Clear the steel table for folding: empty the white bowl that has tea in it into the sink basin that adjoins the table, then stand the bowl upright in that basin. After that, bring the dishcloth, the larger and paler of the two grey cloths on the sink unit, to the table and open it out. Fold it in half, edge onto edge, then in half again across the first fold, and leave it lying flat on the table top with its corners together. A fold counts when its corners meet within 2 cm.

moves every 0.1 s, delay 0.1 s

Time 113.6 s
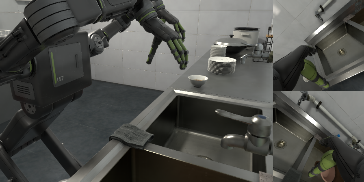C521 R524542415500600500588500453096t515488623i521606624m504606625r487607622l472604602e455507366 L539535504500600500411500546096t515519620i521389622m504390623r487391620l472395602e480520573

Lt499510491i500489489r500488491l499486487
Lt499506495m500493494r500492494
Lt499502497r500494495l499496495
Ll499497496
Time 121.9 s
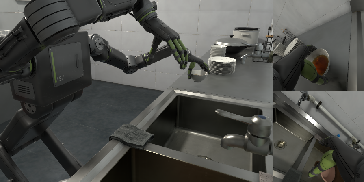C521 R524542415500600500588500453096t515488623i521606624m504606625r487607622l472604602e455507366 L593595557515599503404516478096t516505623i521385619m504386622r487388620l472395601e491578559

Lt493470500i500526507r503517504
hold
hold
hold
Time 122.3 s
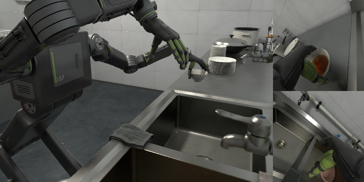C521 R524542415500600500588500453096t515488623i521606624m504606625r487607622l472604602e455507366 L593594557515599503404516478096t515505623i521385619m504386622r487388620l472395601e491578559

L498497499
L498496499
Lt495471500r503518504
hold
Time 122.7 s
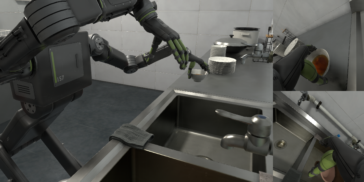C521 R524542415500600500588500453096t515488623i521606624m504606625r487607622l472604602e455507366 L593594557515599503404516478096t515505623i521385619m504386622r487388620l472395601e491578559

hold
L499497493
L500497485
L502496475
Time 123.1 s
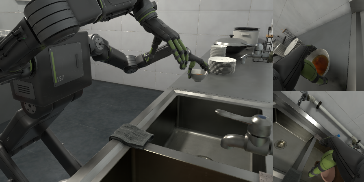C521 R524542415500600500588500453096t515488623i521606624m504606625r487607622l472604602e455507366 L593594556515599503404516478096t515505623i521385619m504386622r487388620l472395601e492578559

L503495468
L504495463t495472501i499527507r503519504
L504496460
L504496460
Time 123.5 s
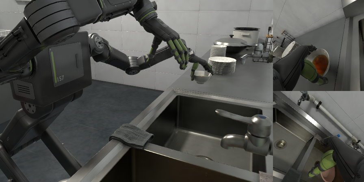C521 R524542415500600500588500453096t515488623i521606624m504606625r487607622l472604602e455507366 L594593543515599503404516478096t515505623i521385619m504386622r487388620l472395601e496579554

L504495460500501500500
L504495460
L504496460t496472500m500520502
L504496460500500499500
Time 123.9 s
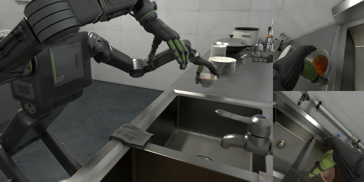C521 R524542415500600500588500453096t515488623i521606624m504606625r487607622l472604602e455507366 L597593528515599503404515479096t515507623i521385619m504386623r487388620l472395601e502581546

L504496460
L502496460503500500500
L499498461506500501500
L495500464510500502500
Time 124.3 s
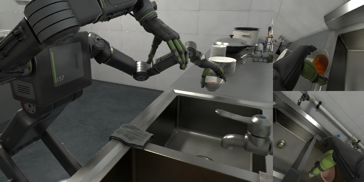C521 R524542415500600500588500453096t515488623i521606624m504606625r487607622l472604602e455507366 L599592509515599505404516479096t515506623i521385619m504386622r487388620l472395601e508583535

L491502468514500503500t496472501r503520505
L488502472516500504500
L488502477517500504500
L491502481518501504500
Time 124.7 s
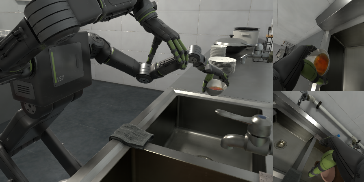C521 R524542415500600500588500453096t515488623i521606624m504606625r487607622l472604602e455507366 L596594496511597524403515482096t516506623i521385619m504386622r487388620l472395601e513582524

L493501484517501504500t496472501i498527507r503521505
L495499488517500504500
L496499491517500503500
L497499492517500503500r504522505
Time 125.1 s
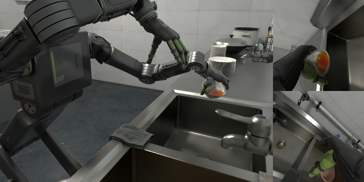C521 R524542415500600500588500453096t515488623i521606624m504606625r487607622l472604602e456507366 L593594490505588548402514486096t516507623i521385619m504386622r487389620l472395601e516580515

L498498493516500504500
L499497493516500504500
L499498493516500503500
L499498493517500503500
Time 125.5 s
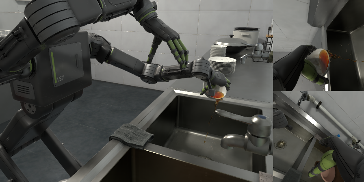C521 R524542415500600500588500453096t515488623i521606624m504606625r487607622l472604602e456507366 L592594487501573568401511489096t517507623i521385619m504386622r487389621l472395601e518577507

L499497493517500503500t494472501i499528507r504521504
L500497493517500503500
L500498493516500504500
L500498493516500504500
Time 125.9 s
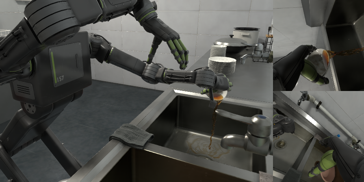C521 R524542415500600500588500453096t515488623i521606624m504606625r487607622l472604602e456507367 L592593485497554584401509491096t517507623i521385619m504386622r487389620l472395601e519575499

L500497494517500503500t493471500
L500497493517501503500
L500497493516501504500
L500497493516500504500
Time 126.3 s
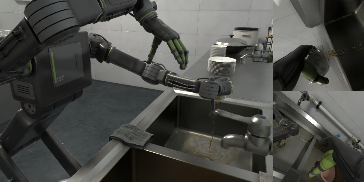C521 R524542415500600500588500453096t515488623i521606624m504606625r487607622l472604602e456507367 L593592483495531595400505493096t517506623i521385619m504386622r487389620l472395601e519573490

L500497493516500503500
L500497492517500503500
L500497493516500503500
L499496494513500503500
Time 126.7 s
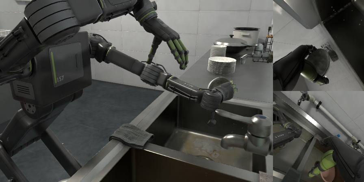C521 R524542415500600500588500453096t515488623i521606624m504606625r487607622l472604602e456507367 L593591481494510599400502494096t517506623i521385619m504386622r487389620l472395601e517571480

L499497496510500502500
L499498498506501501500
hold
hold
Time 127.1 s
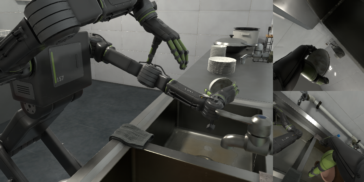C521 R524542415500600500588500453096t515488623i521606624m504606625r487607622l472604602e456507367 L594589478494491599400499493096t517506623i521385619m504386622r487389620l472395601e514570471

hold
Lt492471500i500529507m501519503
hold
hold
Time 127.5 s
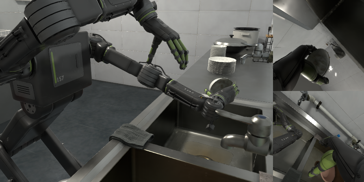C521 R524542415500600500588500453096t515488623i521606624m504606625r487607622l472604602e456507367 L594589478494491599400499494096t517506623i521385619m504386622r487389620l472395601e514570472

L497497501
hold
L497498501
hold
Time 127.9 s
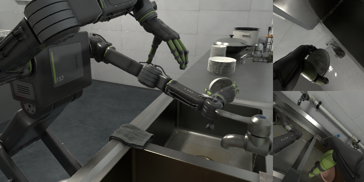C521 R524542415500600500588500453096t515488623i521606624m504606625r487607622l472604602e456507367 L594589478495491599400499494096t516506623i522385619m505386622r488388620l472395601e515570473

hold
hold
Le502494496
hold
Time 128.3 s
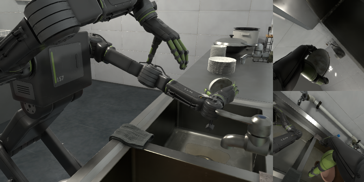C521 R524542415500600500588500453096t515488623i521606624m504606625r487607622l472604602e456507367 L594589478494491599400499494096t516506623i522385619m505386622r488388620l472395601e515570473

Le503492497
hold
Le503493497
L498499500
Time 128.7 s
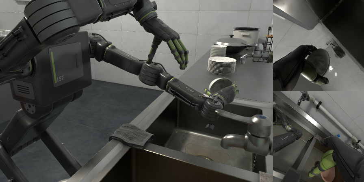C521 R524542415500600500588500453096t515488623i521606624m504606625r487607622l472604602e456506367 L594589478494491599400499494096t516506623i522385619m505386622r488388620l472395601e516567473

Le502493495
Lt494472500r503522505
L498497501500499500500e499493494
Le498493493
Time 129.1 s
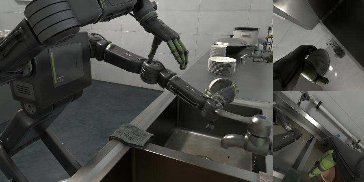C521 R524542415500600500588500453096t515488623i521606624m504606625r487607622l472604602e456507367 L594589478494491599400499494096t516506623i522385619m505386622r488388620l472395601e517565472

L498497501500500500500
Le500495496
hold
Le499496493
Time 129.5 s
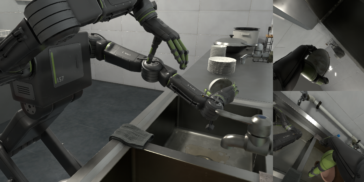C521 R524542415500600500588500453096t515488623i521606624m504606625r487607622l472604602e456507367 L594590479494491599400498494096t516506623i522385619m505386622r488388620l472395601e517562471

hold
hold
hold
Lt495472501i498529507r503521505
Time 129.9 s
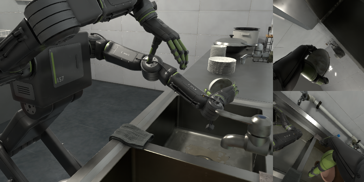C521 R524542415500600500588500453096t515488623i521606624m504606625r487607622l472604602e456507367 L594589478494491599400499494096t516506623i522385619m505386622r488388620l472395601e517560470

hold
L497500501497500499500
L495503501492500498500
L494504501487500497500
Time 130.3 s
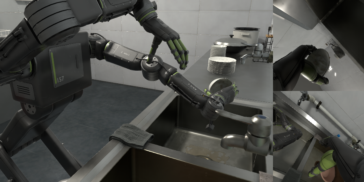C521 R524542415500600500588500453096t515488623i521606624m504606625r487607622l472604602e456507367 L594589478494492599400499494096t516507623i521385619m505386622r487388620l472395601e517560470

L494505501484500496500
L494507502483500496500e509490523
L493507502482500496500e510491523
L493507502482500496500
